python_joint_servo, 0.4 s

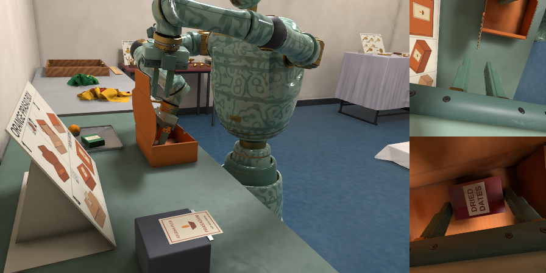R joints 97 18 -109 99 -148 94 85, 526 -77 21, 34 -16 -93, -40 -91 1, 88. L joints 114 9 -95 37 -106 114 -126, 658 107 252, -3 -23 -97, -89 45 -8, 24. Torso joints 249. Base. Camera 1199 737 428, -71 -62 -34, -67 74 4
right.servo_j([1.693, 0.310, -1.899, 1.734, -2.578, 1.648, 1.477])
right.gripper.move(0.088)
left.servo_j([1.987, 0.157, -1.653, 0.641, -1.843, 1.990, -2.194])
left.gripper.move(0.024)
torso.move(0.249)
base.move(0.000, 0.000, 0.000)

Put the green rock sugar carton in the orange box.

right.servo_j([1.710, 0.315, -1.893, 1.746, -2.567, 1.660, 1.470])
left.servo_j([1.987, 0.158, -1.653, 0.643, -1.843, 1.989, -2.193])
